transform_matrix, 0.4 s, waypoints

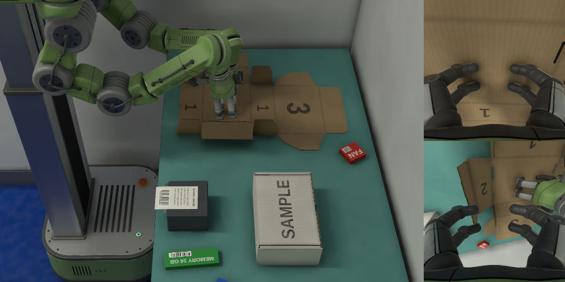R 471 -151 160, 18 21 -96, 2 98 21, 48, tips 18 -32 131, 18 32 131, -18 32 131, -18 -32 130. L 475 17 1, 1 -1 -100, 3 100 -1, 48, tips 19 32 131, 18 -32 131, -18 -32 131, -18 32 130. Base. Camera 411 -1394 1355, 1 68 -74, 100 -1 0
right matrix: -0.984 0.024 0.178 0.471 0.061 0.977 0.206 -0.151 -0.169 0.214 -0.962 0.160; gripper: 0.048; thumb: 0.018 -0.032 0.131; index: 0.018 0.032 0.131; middle: -0.018 0.032 0.131; ring: -0.018 -0.032 0.130
left matrix: -1.000 0.026 0.008 0.475 0.026 1.000 -0.008 0.017 -0.008 -0.008 -1.000 0.001; gripper: 0.048; thumb: 0.019 0.032 0.131; index: 0.018 -0.032 0.131; middle: -0.018 -0.032 0.131; ring: -0.018 0.032 0.130
base: 0.000 0.000 0.000

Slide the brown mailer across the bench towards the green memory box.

right matrix: -0.992 0.035 0.121 0.505 0.052 0.988 0.145 -0.149 -0.114 0.150 -0.982 0.151; gripper: 0.039; thumb: 0.018 -0.027 0.130; index: 0.018 0.024 0.129; middle: -0.018 0.024 0.129; ring: -0.018 -0.025 0.129
left matrix: -0.999 0.033 -0.004 0.474 0.033 0.994 -0.100 0.028 0.001 -0.100 -0.995 0.008; gripper: 0.059; thumb: 0.018 0.033 0.132; index: 0.018 -0.042 0.135; middle: -0.018 -0.034 0.132; ring: -0.018 0.032 0.133
